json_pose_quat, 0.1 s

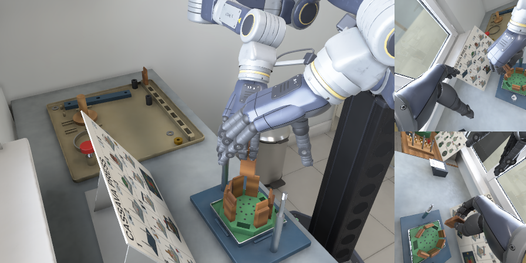R 402 231 276, 0 -1 -100, 55 83 -1, 9, tips 14 35 124, 23 59 125, 6 59 126, -10 43 56, -22 42 51. L 446 374 392, 0 0 -100, -88 48 0, 96, tips 15 12 123, 21 -106 124, 4 -106 125, -13 -107 122, -28 -104 102. Base. Camera 651 735 725, -22 -78 -59, -96 27 -1
{"right": {"position": [0.402, 0.231, 0.276], "rotation": [0.001, 0.287, 0.958, -0.003], "gripper": 0.009, "thumb": [0.014, 0.035, 0.124], "index": [0.023, 0.059, 0.125], "middle": [0.006, 0.059, 0.126], "ring": [-0.010, 0.043, 0.056], "little": [-0.022, 0.042, 0.051]}, "left": {"position": [0.446, 0.374, 0.392], "rotation": [0.001, 0.510, -0.860, -0.001], "gripper": 0.096, "thumb": [0.015, 0.012, 0.123], "index": [0.021, -0.106, 0.124], "middle": [0.004, -0.106, 0.125], "ring": [-0.013, -0.107, 0.122], "little": [-0.028, -0.104, 0.102]}, "base": [0.000, 0.000, 0.000]}

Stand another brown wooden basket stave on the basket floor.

{"right": {"position": [0.402, 0.239, 0.217], "rotation": [0.000, 0.284, 0.959, 0.000], "gripper": 0.000, "thumb": [0.015, 0.051, 0.119], "index": [0.022, 0.053, 0.123], "middle": [0.006, 0.050, 0.122]}, "left": {"position": [0.446, 0.373, 0.392]}}
